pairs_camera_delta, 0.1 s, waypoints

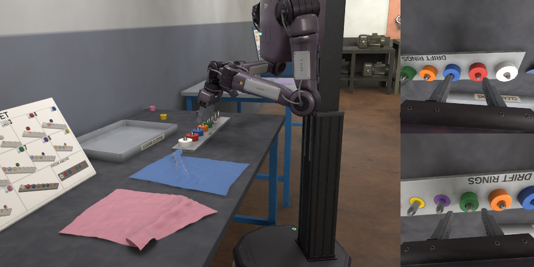R 33 -80 1775, -30 88 36, -31 27 -91, 53. L 12 -61 1582, -27 87 41, -45 26 -85, 58. Base. Camera 1280, -3 -96 -28

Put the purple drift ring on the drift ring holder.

R: position x=-11 y=-40 z=+56 rotation rx=+0.6 ry=+9.4 rz=+2.6 grip=+6 | L: position x=+0 y=+0 z=+0 rotation rx=-0.1 ry=-0.4 rz=+0.0 | base forward=+0 left=+0 turn_left=+0.0
